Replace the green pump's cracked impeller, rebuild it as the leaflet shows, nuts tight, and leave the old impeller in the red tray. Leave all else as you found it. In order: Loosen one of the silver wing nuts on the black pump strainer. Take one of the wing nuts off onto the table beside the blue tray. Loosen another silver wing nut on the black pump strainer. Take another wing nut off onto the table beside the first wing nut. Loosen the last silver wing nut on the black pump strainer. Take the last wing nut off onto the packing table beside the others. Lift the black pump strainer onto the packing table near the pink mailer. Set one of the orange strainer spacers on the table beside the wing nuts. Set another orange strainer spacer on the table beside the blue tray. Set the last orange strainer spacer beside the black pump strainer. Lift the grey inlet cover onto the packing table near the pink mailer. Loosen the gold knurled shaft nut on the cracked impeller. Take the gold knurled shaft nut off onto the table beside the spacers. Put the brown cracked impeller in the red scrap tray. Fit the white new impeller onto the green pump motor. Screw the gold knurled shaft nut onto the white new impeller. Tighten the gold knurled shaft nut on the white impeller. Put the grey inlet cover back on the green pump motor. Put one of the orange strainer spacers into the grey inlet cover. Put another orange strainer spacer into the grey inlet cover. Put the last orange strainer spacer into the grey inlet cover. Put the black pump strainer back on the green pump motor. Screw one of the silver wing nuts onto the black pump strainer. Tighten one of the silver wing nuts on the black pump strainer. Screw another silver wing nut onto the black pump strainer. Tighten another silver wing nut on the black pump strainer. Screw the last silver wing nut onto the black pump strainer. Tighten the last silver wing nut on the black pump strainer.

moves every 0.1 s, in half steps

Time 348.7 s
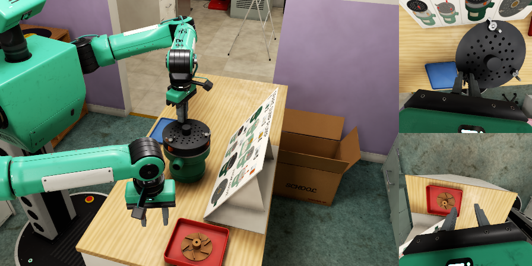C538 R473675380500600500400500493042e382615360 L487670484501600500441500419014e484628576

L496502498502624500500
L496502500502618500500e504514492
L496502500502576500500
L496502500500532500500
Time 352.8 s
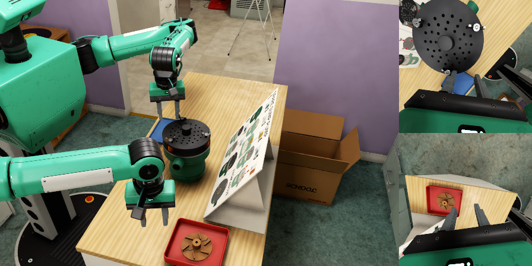C538 R473675380500600500400500494042e382616360 L476667484501600499401501485044e484629574

L520500538e492502534
L534500522
L540498502
L534498482
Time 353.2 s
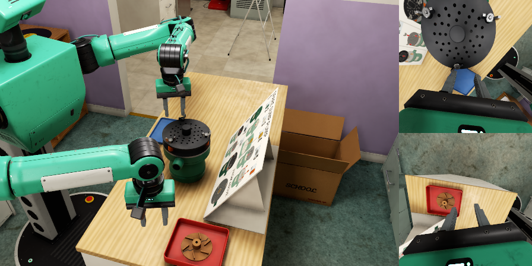C538 R473675380500600500400500494042e382615360 L482667488500600499401500485044e483630579

L520500466
L506500456
L496498456
L476498466
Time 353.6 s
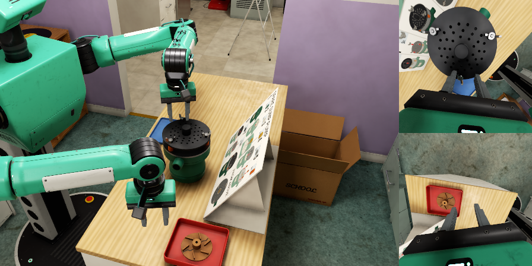C538 R473675380500600500400500493042e382615360 L484668480500600500401500485044e485630571

L460498482
L456498506
L462498526
L476498538e492496532
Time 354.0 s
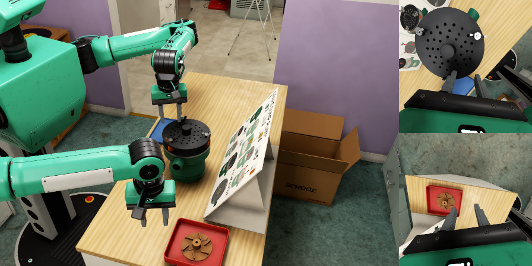C538 R473675380500600500400500493042e382615360 L477668480501600500401501485044e485629571

L490498542e492500536
L506498540e492504536
L520498536
L536500520
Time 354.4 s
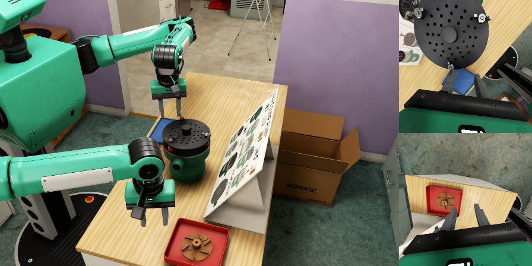C538 R473675380500600500400500493042e382616360 L478668488501600499401501485044e483630579

L542498500
L532500480
L516500464
L504500456
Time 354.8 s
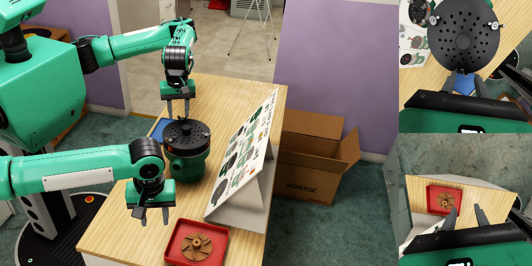C538 R473675381500600500400500493042e382616360 L484668485500600500401500485044e484630576

L494498456
L474498468
L458498484
L456498506
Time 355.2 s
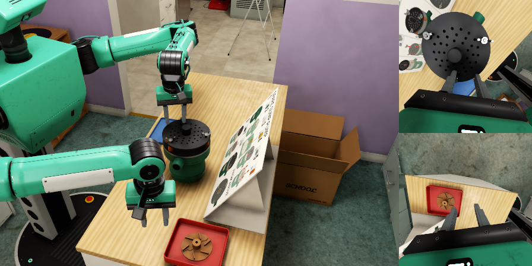C538 R473675380500600500400500493042e382616360 L481668478501600500401501484044e485629569

L464496522
L480484522
L492476512
L498478504e498486498
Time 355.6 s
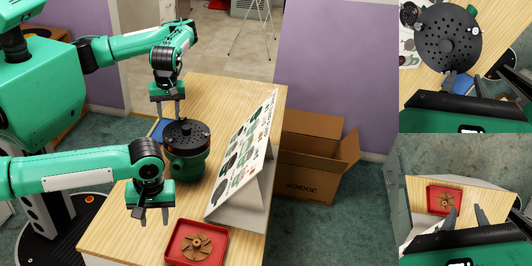C538 R473675380500600500400500494042e382616360 L476665481501600500401501485044e484629572

L506490502500492500500
L540498512500452500500
L570500522500414500500
L558500520500432500500
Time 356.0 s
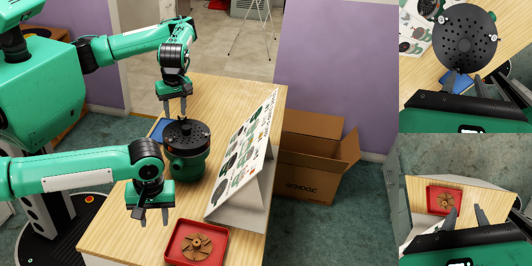C538 R473675380500600500400500493042e382616360 L484664483500600500411500455044e484627574

L522498510500472500500
L500498502
hold
hold
